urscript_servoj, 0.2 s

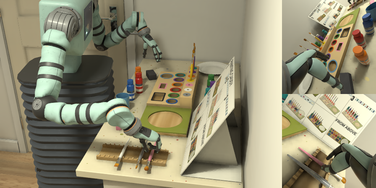R joints -8 37 27 100 79 -78 17, 374 -499 41, 3 23 -97, 99 -16 0, 10, tips 13 23 105, 13 56 106, 5 37 62. L joints 6 29 -7 138 76 -111 33, 351 186 120, 0 0 -100, -77 63 0, 80, tips 12 7 104, 18 -85 105, 3 -85 105. Torso joints 268. Base. Camera 425 -1572 780, -7 90 -44, 100 6 -3
servoj([-0.1319, 0.6528, 0.4701, 1.7412, 1.3823, -1.3681, 0.2994]) # right
rq_move(222) # right
set_thumb([0.013, 0.023, 0.105]) # right
set_index([0.013, 0.056, 0.106]) # right
set_middle([0.005, 0.037, 0.062]) # right
servoj([0.1123, 0.5052, -0.1268, 2.4075, 1.3281, -1.9366, 0.5722]) # left
rq_move(3) # left
set_thumb([0.012, 0.007, 0.104]) # left
set_index([0.018, -0.085, 0.105]) # left
set_middle([0.003, -0.085, 0.105]) # left
set_torso([0.268])
set_base([0.000, 0.000, 0.0000])

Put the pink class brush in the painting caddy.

servoj([-0.1304, 0.6314, 0.4611, 1.7139, 1.3566, -1.3387, 0.2699]) # right
rq_move(247) # right
set_thumb([0.013, 0.029, 0.105]) # right
set_index([0.013, 0.050, 0.106]) # right
rq_move(4) # left
set_index([0.017, -0.085, 0.106]) # left
set_base([0.000, 0.000, -0.0004])
